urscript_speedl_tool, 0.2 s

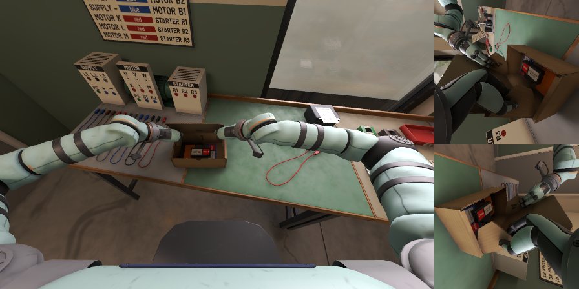R 28 435 370, -1 77 64, -100 0 -1, 0, tips 14 36 102, 17 46 104, 4 46 103. L -155 440 365, 1 77 64, -100 0 2, 0, tips 13 -22 104, 17 -33 102, 4 -31 101. Base. Head 0 50. Camera 1435, 0 80 60, 100 0 0

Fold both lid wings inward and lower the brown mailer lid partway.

speedl(in_tool([0.065, -0.002, 0.011, -0.02, -0.44, 0.02]), a=5) # right
rq_move(255) # right
set_thumb([0.000, 0.000, 0.000]) # right
set_index([-0.001, -0.003, -0.006]) # right
set_middle([0.000, 0.000, 0.000]) # right
speedl(in_tool([0.063, 0.004, 0.020, 0.00, -0.44, -0.03]), a=5) # left
rq_move(255) # left
set_thumb([0.000, 0.000, 0.000]) # left
set_index([0.000, 0.000, 0.000]) # left
set_middle([0.000, 0.000, 0.000]) # left
set_base([0.000, 0.000, 0.00])
set_head([0.00, 0.00])
